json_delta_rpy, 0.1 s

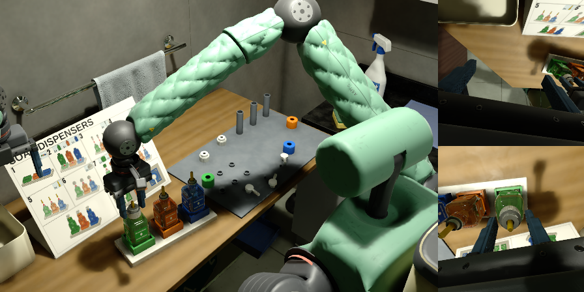R 533 320 970, -4 3 -100, -15 99 4, 46. L 599 557 1137, 0 0 -100, 0 -100 0, 110. Camera -268 643 1776, 64 -48 -59, -60 -80 -1

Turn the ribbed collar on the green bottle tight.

{"right": {"position": {"x": 0.0, "y": 0.5, "z": -0.3}, "rotation": {"roll": 0.3, "pitch": -0.8, "yaw": 10.5}}, "left": {"position": {"x": 0.1, "y": 0.0, "z": 0.0}}}
